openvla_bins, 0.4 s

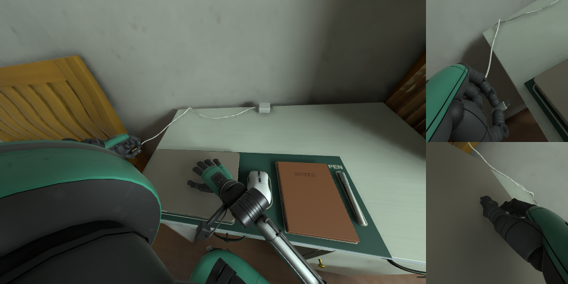R -10 149 495, -5 44 90, -58 -74 33, 25, tips 69 87 86, 31 122 114, 5 133 120, -20 122 115, -44 104 100. L -315 43 605, 41 55 73, -21 84 -51, 0, tips 18 -36 106, 19 -55 108, 6 -45 62, -10 -43 56, -22 -42 51. Base. Head 39 35. Camera 1198, -15 -68 -71

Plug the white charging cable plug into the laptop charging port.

128 128 128 128 128 128 26 128 128 128 128 128 128 128 127 129 129 129 128 128 128 128 153 131 130 135 113 147 1 128 128 128 128 128 128 128 128 128 128 128 128 128 128 128 128 128 128 128 128
